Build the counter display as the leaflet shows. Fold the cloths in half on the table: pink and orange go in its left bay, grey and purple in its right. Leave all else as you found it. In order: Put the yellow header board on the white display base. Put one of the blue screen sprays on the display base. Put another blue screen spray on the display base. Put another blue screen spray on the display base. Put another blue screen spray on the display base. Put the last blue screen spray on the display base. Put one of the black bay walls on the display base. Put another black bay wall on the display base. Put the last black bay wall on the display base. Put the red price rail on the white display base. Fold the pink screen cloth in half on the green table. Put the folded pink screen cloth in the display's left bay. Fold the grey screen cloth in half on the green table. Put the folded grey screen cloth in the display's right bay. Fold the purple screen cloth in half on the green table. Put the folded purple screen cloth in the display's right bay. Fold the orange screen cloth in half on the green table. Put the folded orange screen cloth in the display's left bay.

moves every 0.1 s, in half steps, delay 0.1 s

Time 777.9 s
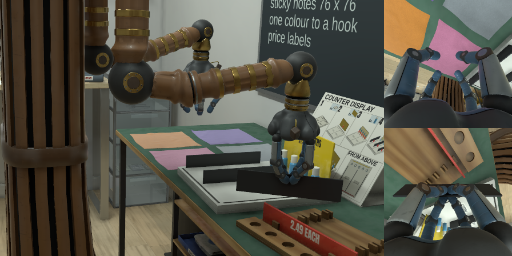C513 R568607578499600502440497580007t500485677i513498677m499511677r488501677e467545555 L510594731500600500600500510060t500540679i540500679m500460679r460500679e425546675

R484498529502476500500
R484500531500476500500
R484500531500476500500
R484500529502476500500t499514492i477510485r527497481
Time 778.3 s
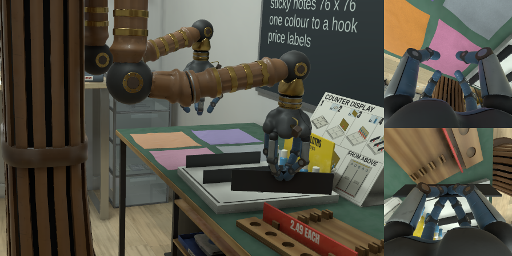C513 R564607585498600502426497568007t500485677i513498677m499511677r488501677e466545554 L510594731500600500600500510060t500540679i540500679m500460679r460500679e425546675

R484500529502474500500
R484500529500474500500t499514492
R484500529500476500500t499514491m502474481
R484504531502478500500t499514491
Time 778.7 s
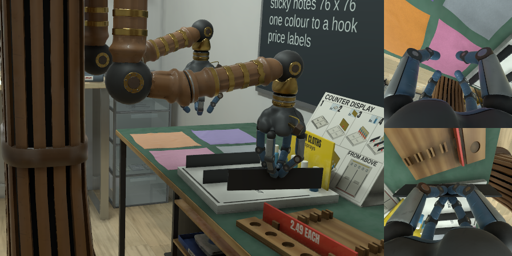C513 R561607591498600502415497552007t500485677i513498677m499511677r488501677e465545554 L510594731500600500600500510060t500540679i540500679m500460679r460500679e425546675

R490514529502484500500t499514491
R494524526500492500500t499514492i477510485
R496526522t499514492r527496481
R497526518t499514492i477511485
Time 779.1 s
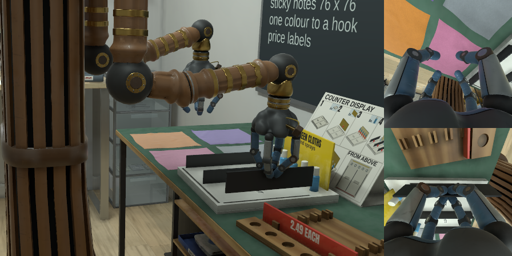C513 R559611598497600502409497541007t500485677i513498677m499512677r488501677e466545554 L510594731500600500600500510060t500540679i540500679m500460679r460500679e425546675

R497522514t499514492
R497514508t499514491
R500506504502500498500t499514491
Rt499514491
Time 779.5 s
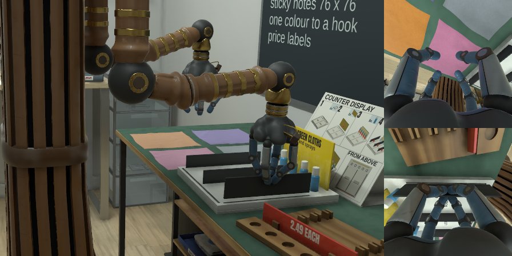C513 R559616601497600502409497541007t500485677i513499677m499512677r488501677e467545555 L510594731500600500600500510060t500540679i540500679m500460679r460500679e425546675

Rt498514492
Rt498513492
Rt498513492
Rt498513492
Rt498513492i478511485r527496480
Rt498513492
Rt498513492
R498500500498500500500t498513492m503473481
Rt498513492i478512485
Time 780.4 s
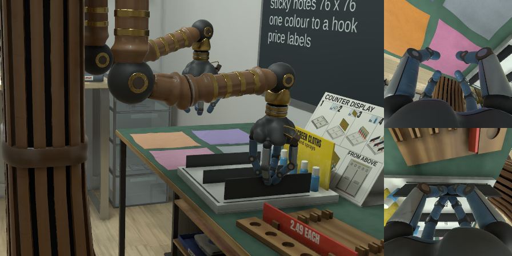C513 R559616602498600503409497541007t500485677i513499677m499512677r488501677e467545555 L510594731500600500600500510060t500540679i540500679m500460679r460500679e425546675

R496502500498502498500t498513492
R496504500t498513491
R496504500498502498500t498513491
R498502500t498513492
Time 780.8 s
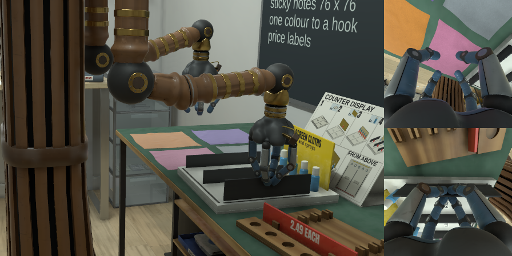C513 R559617602499600501409498542007t500485677i513499677m499512678r488501677e466545555 L510594731500600500600500510060t500540679i540500679m500460679r460500679e425546675

Rt498513492
Rt498513492
Rt498513492m503473480
Rt498513492r528495480
Rt498513492
Rt498513492
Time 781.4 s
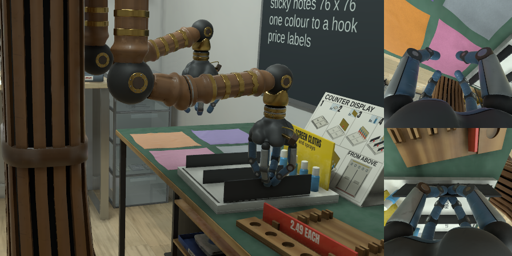C513 R559618602499600501409499542007t500485676i513499677m499512677r489501677e466545555 L510594731500600500600500510060t500540679i540500679m500460679r460500679e425546675

Rt498513492i478513485
Rt498513492
Rt498513493
R498500500t498513493
Rt498513492
R498500500t498513492
R498502500t498513492
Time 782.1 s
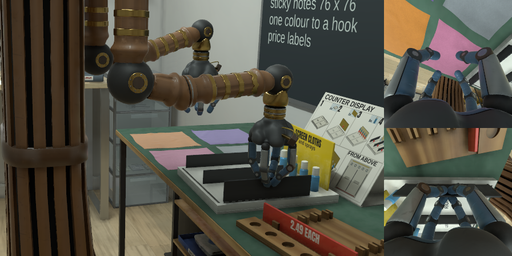C513 R559618602499600501409499542007t500485677i513499677m499512677r489501677e466545555 L510594731500600500600500510060t500540679i540500679m500460679r460500679e425546675

R498504500t498513492
R498504498t498513492
R498504498t498513492
R498506500t498513492
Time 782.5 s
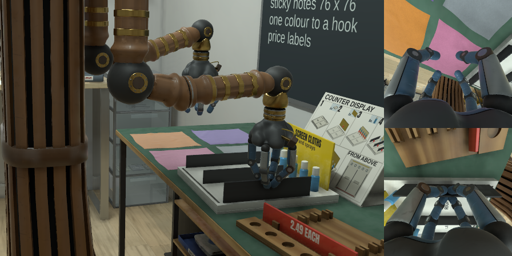C513 R559619602499600501409499542007t500485677i513499677m499512677r488501677e466545555 L510594731500600500600500510060t500540679i540500679m500460679r460500679e425546675

Rt498513492
Rt498513492
Rt498513492i479514486m504473480
Rt498513492
Rt498513492
R496504498t498513492
R496510498t498513492
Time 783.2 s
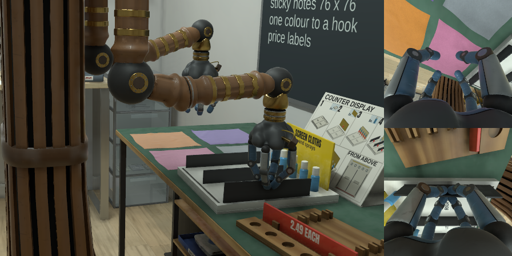C513 R559620602499600501409499542007t500485677i513499677m499511677r488501677e466545555 L510594731500600500600500510060t500540679i540500679m500460679r460500679e425546675

R496512498t498513492r528495479
R496512498t498513492
R494512498t498513492
R494514498t497513493m504473481
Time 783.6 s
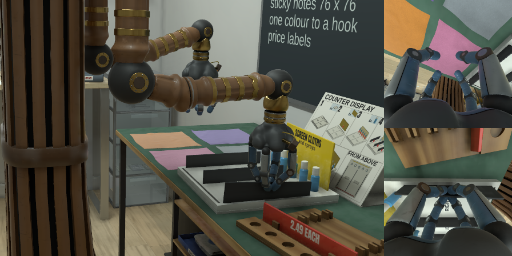C513 R559621602499600501409499542007t500485677i513499677m499511677r488500677e467545555 L510594731500600500600500510060t500540679i540500679m500460679r460500679e425546675

R494518496t497513492
R494518496500502500500t500515490i475501483m501475483r526500482
hold
hold
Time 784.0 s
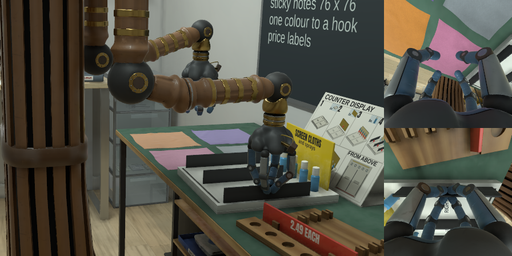C513 R559623602499600501410499543006t500485676i513498677m499511677r489501677e467545555 L510594731500600500600500510060t500540679i540500679m500460679r460500679e425546675

hold
Rt500515491i476504483r526499482
Rt500511493i482503488m501480487r520499487
Rt500504498i494501497m500493496r507500496
R498500498t500499500i501500500m500501500r499500500
Rt500499500i501500500m500501500r499500500
Rt500498500i502500500m501501500r499500500
Rt500498499i502501499m501502499r499500499
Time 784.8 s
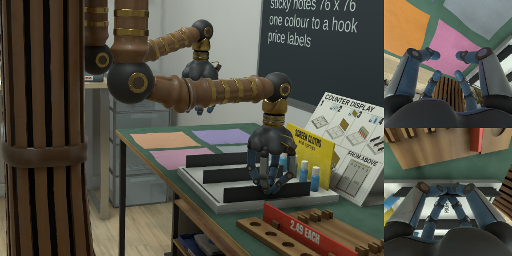C513 R559623602499600501410499543011t500483677i514496677m498514678r486501678e466545555 L510594731500600500600500510060t500540679i540500679m500460679r460500679e425546675

Rt500497500i503501500m501503499r498500499
Rt500497500i503501500r497500499
hold
Rt500499501i504501501m500505501r495499501
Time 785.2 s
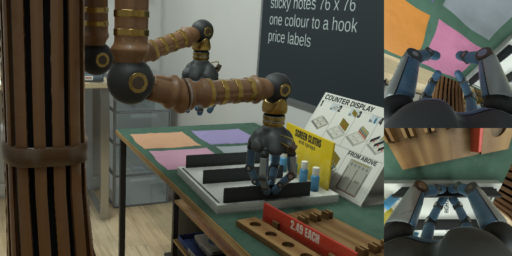C513 R559623602499600501410499543017t500480677i517497677m499516677r484501677e466545555 L510594731500600500600500510060t500540679i540500679m500460679r460500679e425546675

Ri504502501m500505501r495499501
R498496500t500499502i504502502m501505502r496499502
R498490500r497499501
R498480500t500499501i502501501
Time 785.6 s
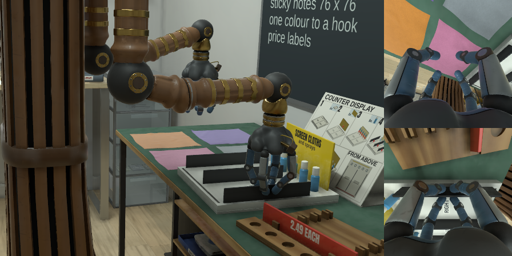C513 R559623602499600501410499543023t500478678i521499678m500521678r479500678e466545555 L510594731500600500600500510060t500540679i540500679m500460679r460500679e425546675

R500468500
R500458498
R500454494500502500500
R501456488500506500500
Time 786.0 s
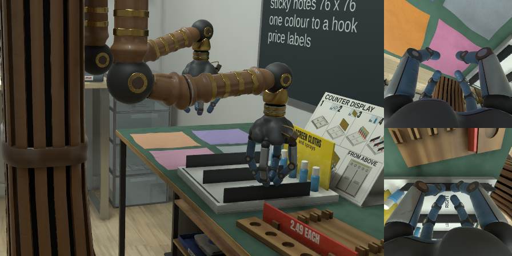C513 R559615602500600501410499543024t500478679i522500679m500522679r478500678e466545555 L510594731500600500600500510060t500540679i540500679m500460679r460500679e425546675

R506470472500516500500
R511484457500526500500
R512494449500530502500
R514496449500530500500
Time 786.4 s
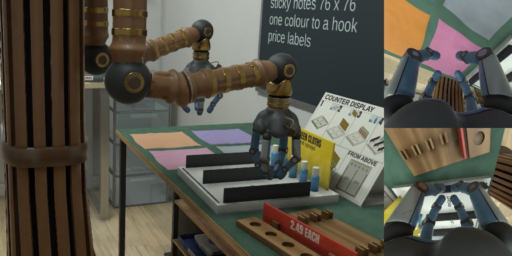C513 R561610595500600501417499556024t500478679i522500679m500522679r478500678e465545554 L510594731500600500600500510060t500540679i540500679m500460679r460500679e425546675

R516498449500530500500
R514498449498530500500
R514496449498530500500
R514496449500530500500
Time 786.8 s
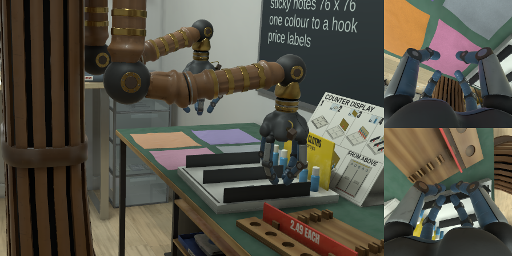C513 R564609583500600501433499574024t500478679i522500679m500522679r478500678e464545554 L510594731500600500600500510060t500540679i540500679m500460679r460500679e425546675

R514496449500530500500
R514498447498532500500
R512498449498532500500
R512498449500530500500
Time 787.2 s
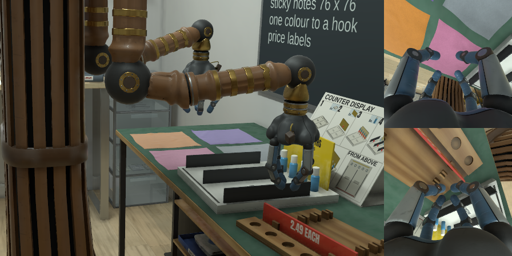C513 R568609570500600501455499589024t500478679i522500679m500522679r478500678e465545554 L510594731500600500600500510060t500540679i540500679m500460679r460500679e425546675

R514496449500530498500
R514496449498530498500
R514496449498530500500
R514498449498530500500
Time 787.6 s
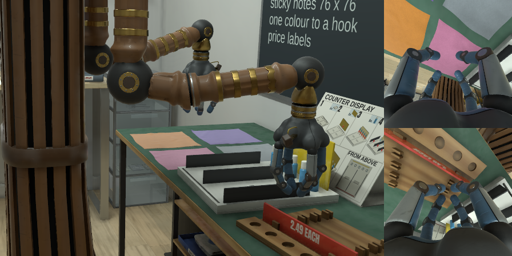C513 R571608560500600501474499597024t500478679i522500679m500522679r478500678e466545555 L510594731500600500600500510060t500540679i540500679m500460679r460500679e425546675

R512498449500530500500
R512496449500530500500
R514496449498532500500
R514496451498530500500
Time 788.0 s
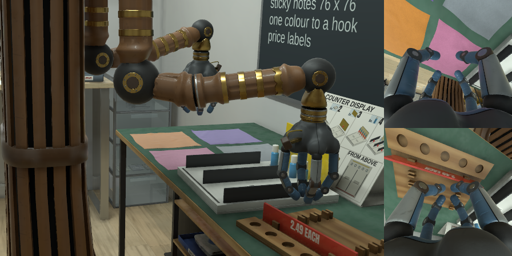C513 R574608549500600501498499600024t500478679i522500679m500522679r478500678e470546557 L510594731500600500600500510060t500540679i540500679m500460679r460500679e425546675

R514496449498530500500
R514498451498530500500
R511508457500524500500
R511518465500514498500
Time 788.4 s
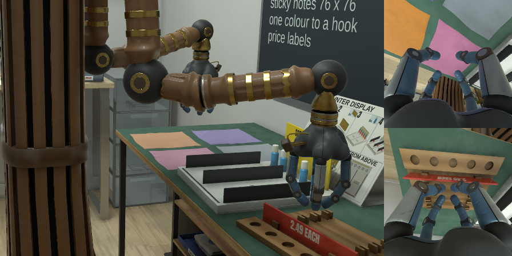C513 R577608537500600501521500598024t500478679i522500679m500522679r478500678e475545559 L510594731500600500600500510060t500540679i540500679m500460679r460500679e425546675

R508528473498506498500
R506532478
R505528484
R503520490
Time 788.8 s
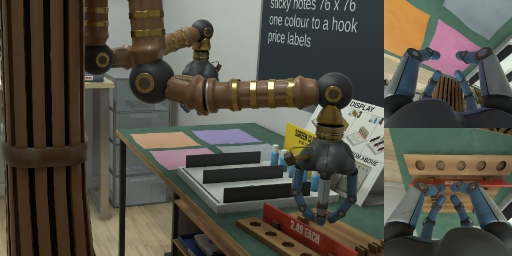C513 R579615532500600501525499597024t500478679i522500679m500522679r478500678e478545560 L510594731500600500600500510060t500540679i540500679m500460679r460500679e425546675

hold
R498500498
R498498500500502500500
hold
